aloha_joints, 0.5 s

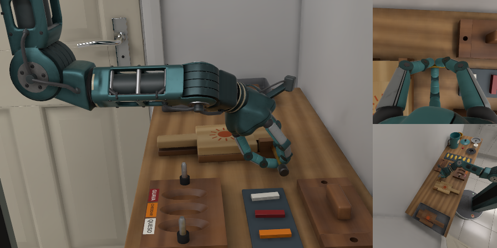R joints 20 -7 98 54 -55 82, 479 -57 35, 52 -10 -85, -58 -77 -27, 7, tips 0 -11 150, 9 5 151, -13 8 152. Torso joints 811. Base. Camera 153 -772 453, 18 90 -40, 97 -22 -5
[0.356, -0.126, 1.714, 0.936, -0.966, 1.434, 0.05, 0.000, -0.011, 0.150, 0.009, 0.005, 0.151, -0.013, 0.008, 0.152, 0.811, 0.000, 0.000, 0.000]

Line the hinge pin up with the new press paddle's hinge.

[0.270, -0.135, 1.722, 0.897, -0.895, 1.498, 0.00, 0.000, -0.008, 0.149, 0.004, 0.002, 0.148, -0.005, 0.003, 0.148, 0.811, 0.000, 0.000, 0.000]
